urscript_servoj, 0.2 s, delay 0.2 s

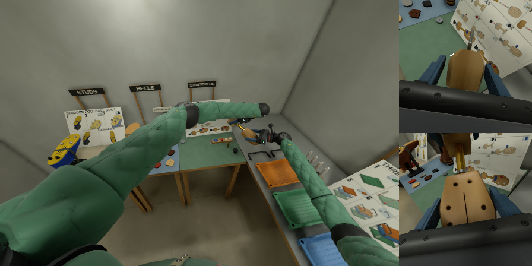R joints 27 33 -22 83 -77 56 -69, 888 -242 185, 39 88 -27, 91 -40 0, 88. L joints 80 -8 -100 50 -132 108 122, 947 -121 256, 28 71 -65, 91 -41 -5, 72. Torso joints 818. Base. Camera 151 5 824, 74 11 -67, 14 -99 -1
servoj([0.4660, 0.5760, -0.3907, 1.4533, -1.3354, 0.9775, -1.2063]) # right
rq_move(52) # right
servoj([1.4014, -0.1328, -1.7425, 0.8785, -2.3056, 1.8793, 2.1264]) # left
rq_move(88) # left
set_torso([0.818])
set_base([0.000, 0.000, 0.0000])

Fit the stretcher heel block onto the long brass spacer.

servoj([0.4632, 0.5731, -0.3859, 1.4521, -1.3287, 0.9774, -1.2141]) # right
rq_move(75) # right
servoj([1.4619, -0.1375, -1.6845, 0.9320, -2.2508, 1.9382, 2.1589]) # left
